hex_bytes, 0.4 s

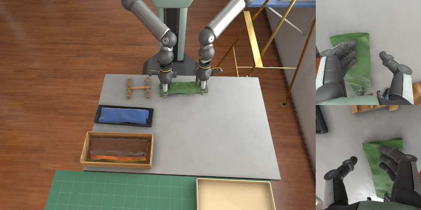R 5 1050 772, -1 99 -16, 5 16 99, 52, tips 0 -36 145, 23 34 146, 0 35 147, -23 34 147. L 206 1050 784, 0 98 -18, -6 -18 -98, 52, tips 0 35 146, 23 -34 147, 0 -34 147, -23 -34 147. Base. Camera 1870, -3 84 54, 100 4 0

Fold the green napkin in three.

8017FA8188008008009448008008008008008008008008008008008007FB7FE81380080080095C800800800800800800800800800800800800800800800
